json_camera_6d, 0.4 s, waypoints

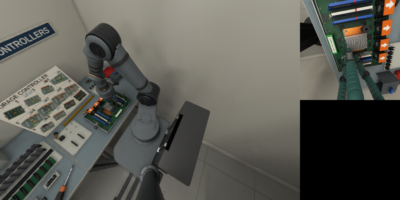R -281 24 781, 0 52 86, -100 6 -3, 29. Base. Camera 752, 0 -51 -86
{"arm": {"position": [-0.281, 0.024, 0.781], "rotation": [0.069, 0.855, -0.514, -0.998, 0.060, -0.034], "gripper": 0.029}, "base": [0.000, 0.000, 0.000]}

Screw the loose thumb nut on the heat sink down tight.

{"arm": {"position": [-0.281, 0.025, 0.781], "rotation": [-0.424, 0.779, -0.462, -0.906, -0.364, 0.217], "gripper": 0.011}, "base": [0.000, 0.000, 0.000]}
